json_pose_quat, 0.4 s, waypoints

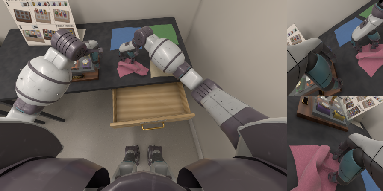R 670 114 861, 1 0 -100, 40 92 0, 44, tips 21 25 153, 30 89 155, 6 90 154. L 545 257 995, 1 -1 -100, -99 -13 -1, 54, tips 21 -21 153, 30 -96 154, 6 -95 155. Base. Head 0 66. Camera 91 0 1522, 41 0 -91, 0 -100 0
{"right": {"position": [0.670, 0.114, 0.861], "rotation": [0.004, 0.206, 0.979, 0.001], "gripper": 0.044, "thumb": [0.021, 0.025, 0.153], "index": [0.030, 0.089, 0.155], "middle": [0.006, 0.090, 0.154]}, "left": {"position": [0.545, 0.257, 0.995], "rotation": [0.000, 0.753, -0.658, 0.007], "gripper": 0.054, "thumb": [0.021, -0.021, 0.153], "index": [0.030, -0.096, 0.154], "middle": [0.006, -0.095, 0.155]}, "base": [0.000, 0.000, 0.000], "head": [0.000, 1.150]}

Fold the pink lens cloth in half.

{"right": {"position": [0.671, 0.114, 0.859], "rotation": [0.004, 0.206, 0.979, 0.003], "gripper": 0.009, "thumb": [0.023, 0.048, 0.148], "index": [0.030, 0.075, 0.151], "middle": [0.006, 0.081, 0.152]}, "left": {"middle": [0.006, -0.096, 0.154]}, "head": [-0.003, 1.151]}
